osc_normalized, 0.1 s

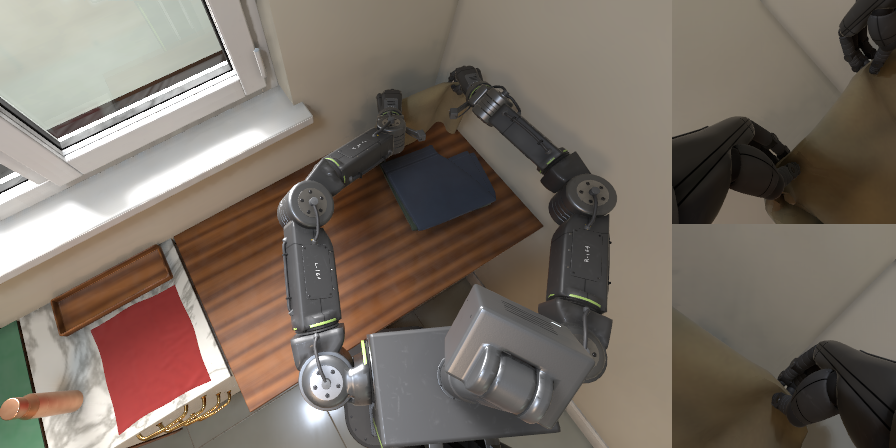R 796 -198 264, 49 5 -87, 86 9 50, 1, tips 13 38 102, 18 52 106, 3 50 105, -10 45 101, -23 44 92. L 743 -17 265, 49 -8 -87, -86 14 -49, 0, tips 20 -40 101, 19 -54 106, 3 -49 105, -11 -44 102, -24 -45 92. Base. Camera 86 159 1068, 37 2 -93, -9 -99 -5

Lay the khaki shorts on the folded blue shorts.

[-0.012, -0.008, -0.031, 0.000, 0.000, 0.000, 1.00, 0.000, 0.000, 0.000, 0.000, 0.000, 0.000, 0.000, 0.000, 0.000, 0.000, 0.000, 0.000, 0.000, 0.000, 0.000, -0.015, -0.012, -0.029, 0.000, 0.000, 0.000, 1.00, 0.000, 0.000, 0.000, 0.000, 0.000, 0.000, 0.000, 0.000, 0.000, 0.000, 0.000, 0.000, 0.000, 0.000, 0.000, 0.000, 0.000, 0.000]
